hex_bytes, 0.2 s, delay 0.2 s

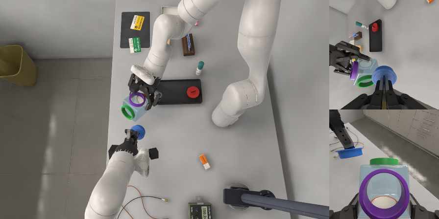R -95 807 285, -37 80 -48, -76 3 65, 74. L -106 765 136, 9 77 63, 1 63 -77, 2. Camera 971, 0 96 29, 100 0 0

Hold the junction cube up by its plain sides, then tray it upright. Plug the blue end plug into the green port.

7EF7BB7F88A08AA6F63E47A47717B28ED8146DAFEA
